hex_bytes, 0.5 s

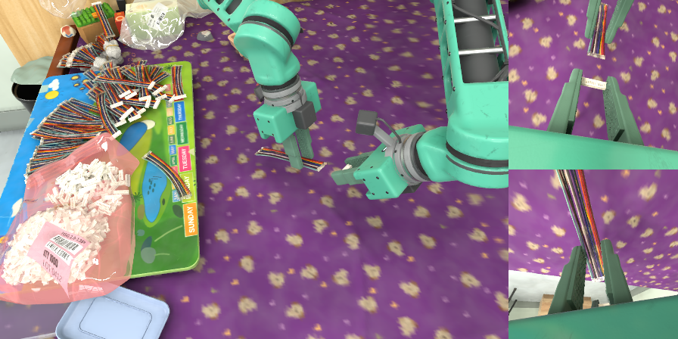R 67 528 440, 25 94 -24, 67 0 74, 21. L 124 489 387, -49 74 46, 68 0 73, 28. Camera 643, -3 78 63, 100 4 0

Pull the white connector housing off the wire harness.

7FF7FD800800800800FFF7EB7FD7E8800800800FF5
